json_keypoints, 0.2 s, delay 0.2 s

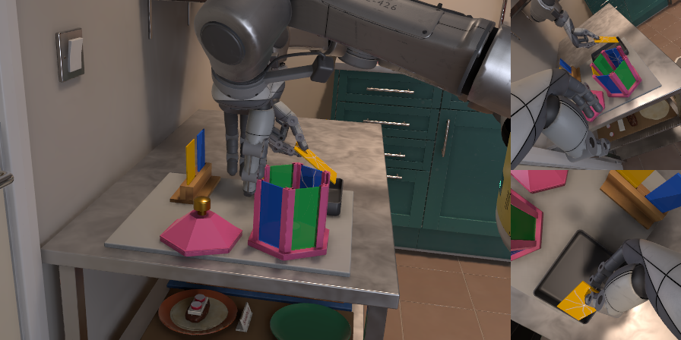R 539 57 120, -74 -8 -66, 66 8 -75, 0, tips 17 43 134, 24 57 136, 8 56 135, -11 47 60. L 513 488 212, 0 1 -100, -26 97 0, 42, tips 14 -22 134, 25 -80 135, 6 -80 135, -11 -80 131. Base. Camera 321 1158 477, 25 -90 -34, -96 -28 4
{"right": {"points": [628.7, 66.5, 199.5, 532.9, 55.9, 127.2, 546.1, 57.4, 112.3], "thumb": [17.4, 43.2, 133.8], "index": [24.4, 56.9, 135.9], "middle": [7.6, 56.2, 134.8], "ring": [-11.0, 47.0, 60.2]}, "left": {"points": [513.0, 486.8, 332.3, 505.3, 517.4, 212.5, 521.5, 457.6, 212.2], "thumb": [13.8, -21.6, 133.9], "index": [25.1, -79.8, 135.4], "middle": [6.2, -79.8, 135.4], "ring": [-11.1, -80.4, 131.3]}, "base": [0.0, 0.0, 0.000]}

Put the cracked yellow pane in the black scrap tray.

{"right": {"points": [640.7, 53.8, 181.1, 541.0, 41.7, 114.6, 553.3, 43.2, 98.9], "thumb": [20.1, 69.5, 121.8], "index": [22.0, 41.5, 128.8], "middle": [5.8, 44.7, 127.7], "ring": [-11.0, 46.4, 60.3]}, "left": {"points": [513.2, 487.0, 332.1, 505.4, 517.6, 212.3, 521.6, 457.6, 212.0], "thumb": [13.8, -21.7, 133.9], "index": [24.8, -80.4, 135.9]}}
